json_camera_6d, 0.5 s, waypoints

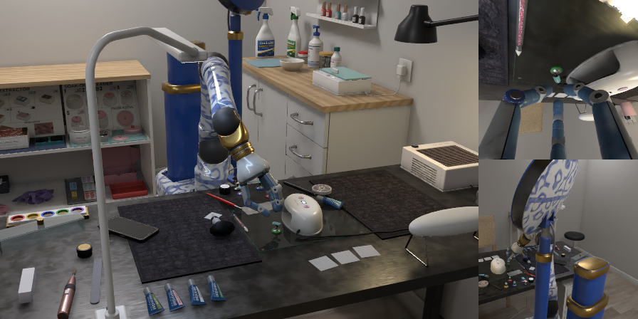R 86 124 1379, 48 88 -5, 87 -46 19, 22, tips 0 -19 146, 17 10 147, -16 9 147. Base. Camera 1418, 0 -94 -35
{"arm": {"position": [0.086, 0.124, 1.379], "rotation": [-0.147, 0.134, 0.980, 0.867, -0.459, 0.193], "gripper": 0.022, "thumb": [0.000, -0.019, 0.146], "index": [0.017, 0.010, 0.147], "middle": [-0.016, 0.009, 0.147]}, "base": [0.000, 0.000, 0.000]}

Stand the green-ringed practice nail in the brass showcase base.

{"arm": {"position": [0.088, 0.125, 1.380], "rotation": [-0.251, 0.183, 0.950, 0.849, -0.430, 0.307], "gripper": 0.022, "thumb": [0.000, -0.019, 0.146], "index": [0.016, 0.010, 0.147], "middle": [-0.016, 0.010, 0.147]}, "base": [0.000, 0.000, 0.000]}
